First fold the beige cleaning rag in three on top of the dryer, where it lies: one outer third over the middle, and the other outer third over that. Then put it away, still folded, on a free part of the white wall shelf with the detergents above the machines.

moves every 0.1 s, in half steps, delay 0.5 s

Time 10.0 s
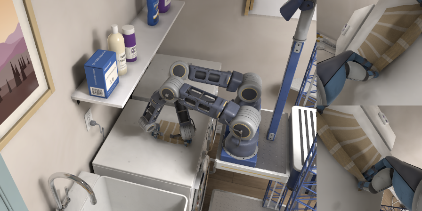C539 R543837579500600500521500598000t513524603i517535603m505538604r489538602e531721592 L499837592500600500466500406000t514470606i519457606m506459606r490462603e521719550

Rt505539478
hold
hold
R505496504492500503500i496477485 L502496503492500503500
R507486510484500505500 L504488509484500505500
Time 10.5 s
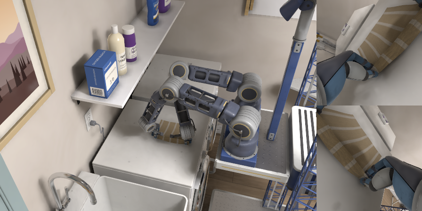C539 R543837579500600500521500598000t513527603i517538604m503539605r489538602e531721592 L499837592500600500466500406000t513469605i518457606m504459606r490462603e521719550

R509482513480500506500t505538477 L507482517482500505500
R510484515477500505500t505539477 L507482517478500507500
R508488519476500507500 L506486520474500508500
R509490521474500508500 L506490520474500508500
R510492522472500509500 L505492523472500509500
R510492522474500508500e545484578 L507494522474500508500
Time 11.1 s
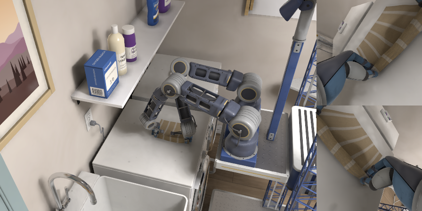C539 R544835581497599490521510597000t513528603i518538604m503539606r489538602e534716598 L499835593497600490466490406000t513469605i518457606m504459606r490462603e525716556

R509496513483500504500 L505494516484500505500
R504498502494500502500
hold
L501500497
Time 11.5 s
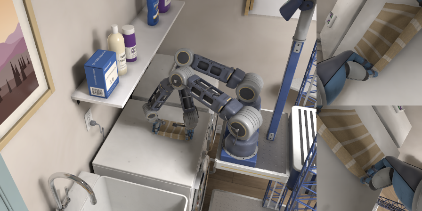C539 R545833585491595471519530593000t514528603i518538604m503539606r489538602e541711613 L500833597492595471467470411000t513469605i518457606m504458607r490462603e536715570

Rt505538478i496477485 Lt507456471
Rt503530485i498486491m501493494r500505501 L500498500t504466481i498518491m501509494r499495500
Rt500510497i500504499m500508499r499512501 Lt501489494i499501497m500495497r500490500
Rt499495501i500516502m500516500r499515501 L502498499t500507499i500489499m499488499r500485501
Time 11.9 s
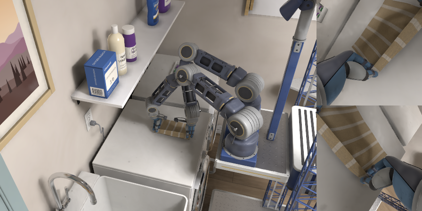C539 R546832586489593464519537591000t514528603i518538604m503539606r489538602e545710619 L501832599490593464468463413000t513469605i518457606m504458607r490462603e541716575

Rt499492502i500517501m501516500r500510500 Lt499511499i500487499m497487499r500486500
Rt499489502i499514500r501508499 Lt499513501i500488500m498489500r500490499
Rt500495501i500505500m500504500r501505499 Lt500507500i500495500m499495500
Lt500502500m500499500
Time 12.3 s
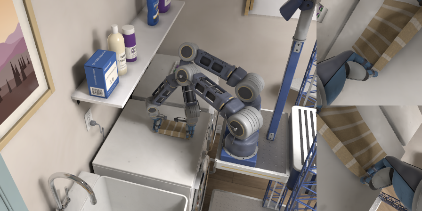C539 R546832586489593464519537591000t514530603i518541605m503542605r489543603e545710619 L501832599490593464468463413000t514468605i518454606m506456606r489457602e541716575

R503498501502500499500t500496500i500503500m500504500r500507500 L502498499502500499500t500505500i500495500m500495500r500494500
R502496503512500497500t500485500i500514500m500515500r500513501 L504498502509500496500t500515500i500486500m500485500r500485500
R502496506523500495500i500514500r500513500 L504496507522502493500
R502496511526500492500r500510500 L504494507529502493500
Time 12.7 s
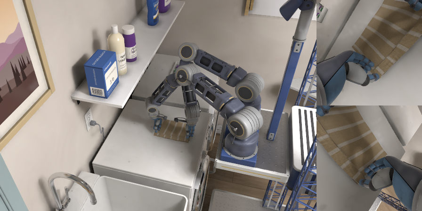C539 R546832586490593464519537591024t513521605i518558606m504557605r490556602e545710619 L501832599490593464468463413024t513479604i518442605m503443605r489443602e541716575

R503496512528500491500 L507496510529500493500t500504500i500497500
R503500512528500491500 L508500512526500492500
R504502514526500492500 L509502513524500493500
R506504520523500495500 L510504519524500493500
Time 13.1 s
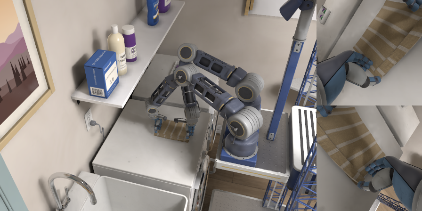C539 R546832588493596475520526594049t513509605i518570606m503571606r490569602e542710614 L501832600493596475466474410049t513491604i518430605m503429605r489429602e537715571

R508506526521500496500 L511506524522500493500
R508506531514500496500e496516501 L513504527514500496500
R510504534508500497500e503508515 L515502533506500498500
R511500538e509500525 L516502539
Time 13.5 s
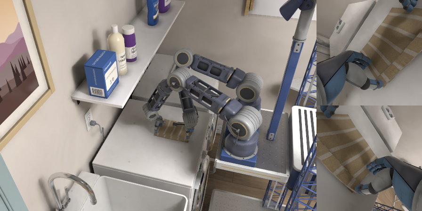C539 R547832592499600494521506598053t513506605i518572606m503572605r489572602e537712604 L503832604498600494465494406053t513494604i518428605m503428605r489428602e529715562

R511500538 L515500538
R511500536 L514498536
R511498531 L514498532
R508498519 L509498518
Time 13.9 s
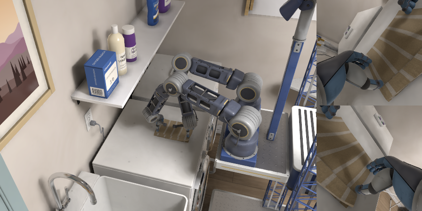C539 R549834598501600503521497598053t513506605i518572606m503572605r489572602e536715603 L505834610501600503465503406053t513494604i518428605m503428605r489428602e527719560

hold
hold
hold
R496484486503500501500 L500484486504500499500e486488478
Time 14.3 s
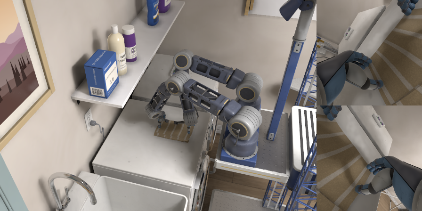C539 R551834606501600503521496598053t513506605i518572606m503572605r489572602e538714608 L508834618501600503465503406053t513494604i518428605m503428605r489428602e530720564

R488472472506500498500 L496472469508498497500
R486470457514500496500 L489470454514498496500
R485478448520500494500 L489476447520500494500
R482484440523500495500 L486484439524500493500
R481490438523500495500e476528427 L485490438524500493500
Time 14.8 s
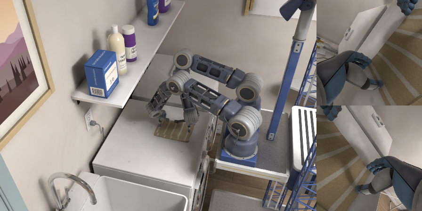C539 R551834607501600504521496598053t513506605i518572606m503572605r489572602e538713608 L508834619501600503465503406053t513494604i518428605m503428605r489428602e529719563

R482502440523500495500e478540431 L486502439522500493500
R486516447520500494500 L488514446520502494500
R491526461514500496500 L492526459514500496500
R495530474508500497500 L495530474508500497500
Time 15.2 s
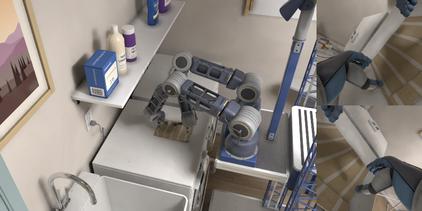C539 R547828597504599515521484597053t513506605i518572606m503572605r489572602e533713593 L506828609504599516466516407053t513494604i518428605m503428605r489428602e521716549

R498520489 L499520488
R501506497
hold
hold
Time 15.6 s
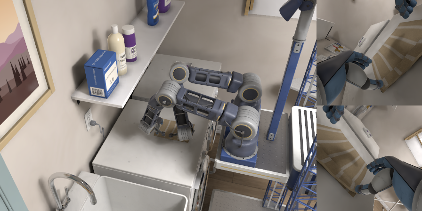C539 R543830585509595530520468593053t513506605i518572606m503572605r489572602e529722579 L503830597509595531467532411053t513494604i518428605m503428605r489428602e515722538

L502498499
hold
R501500502 L501500502
R502502503 L504502507
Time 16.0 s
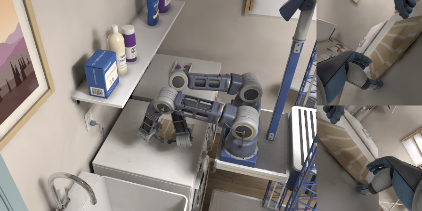C539 R543833583510594533519466592053t513506605i518572606m503572605r489572602e529726577 L502833595510594533467535412053t513494604i518428605m503428605r489428602e514725536

R503502508 L507504510
R504502509 L505504511499500503500
R504502509503500501500 L504504509
R504500507 L504502509
R504498507500500500500 L504498509
R504498509 L506498508
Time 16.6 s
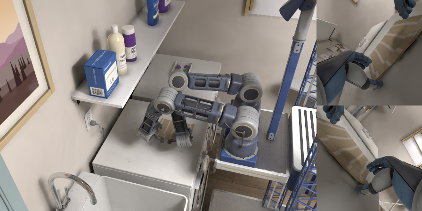C539 R543834584510594533519466592053t513506605i518572606m503572605r489572602e529726578 L503834596510594533467535412053t513494604i518428605m503428605r489428602e514726537

R504496509 L504496507t500499500
R504494507 L503492505
R503492505 L503490505
R504490507 L504490507
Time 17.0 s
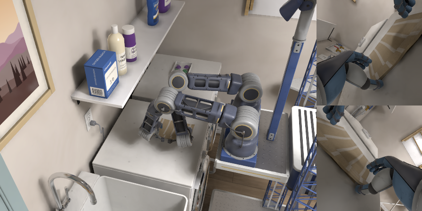C539 R543834586509594534519465592053t513506605i518572606m503572605r489572602e529726578 L503835598509594533467534412053t513494604i518428605m503428605r489428602e515727539

R504490509 L506490508
R504490509 L504488509
R504492509 L505490511
R505492511 L506490513
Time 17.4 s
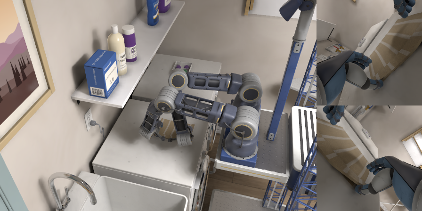C539 R544834588510594533519466592053t513506605i518572606m503572605r489572602e529725580 L504834600509594533467534412053t513493604i518428605m503428605r489428602e515726539

R506492513 L507492514
R507494514498500501500 L505492516
R508496516 L507494517497500499500
R508496519498500501500e503492522 L508496519496500501500
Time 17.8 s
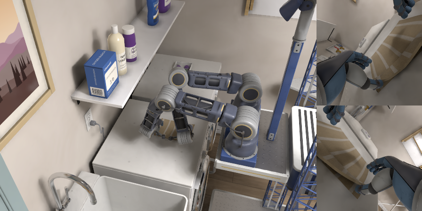C539 R544832590510594533519466592053t513506605i518572606m503572605r489572602e529723581 L504832602509594533467534412053t513493604i518428605m503428605r489428602e516724540

R507498522497500502500e504498528 L508500519497500502500
R507502522494500502500e505496526 L508502519497500502500
R508506519 L508506519496500501500
R507506517496500501500 L508506519496500501500
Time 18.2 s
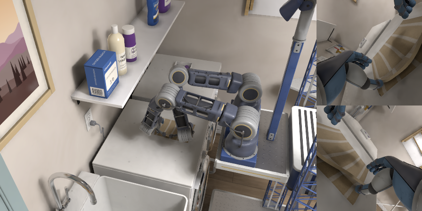C539 R545831593509594532519466592053t513506605i518572606m503572605r489572602e530721583 L505831605509594533467534412053t513493604i518428605m503428605r489428602e517723543

R507508517497500502500 L507508517497498502500
R507508517497500502500 L505508516497500502500
R507506510 L505506511
L503502505
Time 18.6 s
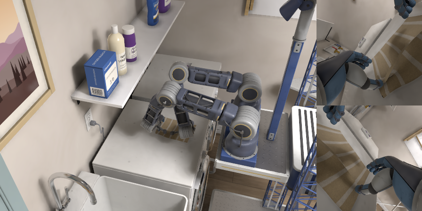C539 R547831598508595529520469593053t513506605i518572606m503572605r489572602e531721588 L507831610508595529467530411053t513493604i518428605m503428605r489428602e518723547

R503500501
hold
R502498499
hold
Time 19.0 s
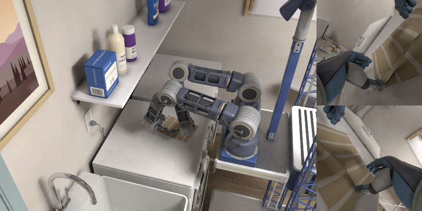C539 R548833601508596527520472594053t513506605i518572606m503572605r489572602e531721591 L507833613508596527466528410053t513493604i518428605m503428605r489428602e520725550

L501496494
L498490487503498498500
L496492479508498497500
L496500476509500499500
